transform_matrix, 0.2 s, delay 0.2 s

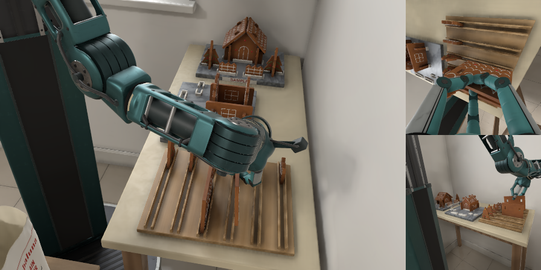R 420 275 139, -31 25 -92, 37 -85 -36, 3, tips 0 -7 150, 6 4 149, -13 8 152. Base. Camera 823 -107 658, -64 45 -62, 54 84 5
matrix: 0.873 0.375 -0.313 0.420 0.456 -0.855 0.248 0.275 -0.175 -0.359 -0.917 0.139; gripper: 0.003; thumb: 0.000 -0.007 0.150; index: 0.006 0.004 0.149; middle: -0.013 0.008 0.152
base: 0.000 0.000 0.000

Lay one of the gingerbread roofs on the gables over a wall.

matrix: 0.595 0.793 0.130 0.410 0.760 -0.608 0.228 0.305 0.260 -0.038 -0.965 0.147; gripper: 0.000; thumb: 0.000 0.005 0.143; index: -0.008 -0.005 0.138; middle: 0.008 -0.005 0.138
